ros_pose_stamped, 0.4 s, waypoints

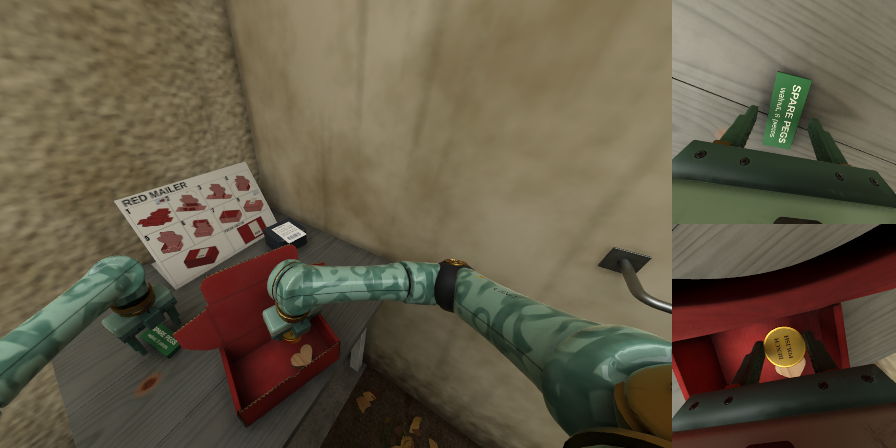R 477 -76 62, 28 6 -96, 16 -99 -1, 54. L 620 216 31, 5 5 -100, 62 -78 -1, 71. Base. Head -26 34. Camera 161 -38 556, 75 -36 -56, -43 -90 0
right_pose: {position: {x: 0.4772, y: -0.0761, z: 0.0617}, orientation: {x: -0.987, y: -0.079, z: -0.141, w: 0.018}}
right_gripper: {position: 0.0544}
left_pose: {position: {x: 0.6197, y: 0.2162, z: 0.0307}, orientation: {x: -0.943, y: -0.329, z: -0.033, w: 0.015}}
left_gripper: {position: 0.0706}
base: {forward: 0.0000, left: 0.0000, turn_left: 0.000}
head: {pan: -0.448, tilt: 0.588}

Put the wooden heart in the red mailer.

right_pose: {position: {x: 0.4825, y: -0.0742, z: 0.0217}, orientation: {x: -0.987, y: -0.077, z: -0.143, w: 0.018}}
right_gripper: {position: 0.0444}
left_pose: {position: {x: 0.6197, y: 0.2162, z: 0.0147}, orientation: {x: -0.941, y: -0.335, z: -0.034, w: 0.018}}
base: {forward: 0.0005, left: 0.0002, turn_left: 0.000}
